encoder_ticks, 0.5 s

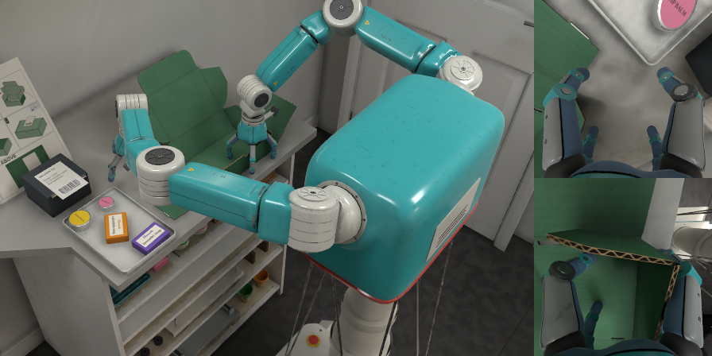R joints 105 22 -115 85 -68 51 118, 455 -46 14, 2 1 -100, -69 73 -1, 99, tips 0 -54 123, 59 0 124, 0 58 124, -54 0 123. L joints 80 35 -79 55 -95 71 123, 636 217 47, 20 -1 -98, 4 100 -1, 116, tips 0 65 123, 64 0 123, 0 -65 123, -64 0 124. Torso joints 476. Base. Camera -356 917 1164, 44 -56 -70, -77 -64 3
3239,2303,734,3019,1270,2624,3394,99,0,-54,123,59,0,124,0,58,124,-54,0,123,2962,2450,1152,2669,971,2856,3453,116,0,65,123,64,0,123,0,-65,123,-64,0,124,476,0,0,2048

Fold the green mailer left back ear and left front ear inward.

3219,2297,737,2993,1284,2639,3369,102,0,-57,123,58,0,124,0,57,124,-58,0,123,2963,2548,1110,2969,930,2846,3670,118,0,66,123,65,0,123,0,-66,123,-64,0,123,475,0,0,2048
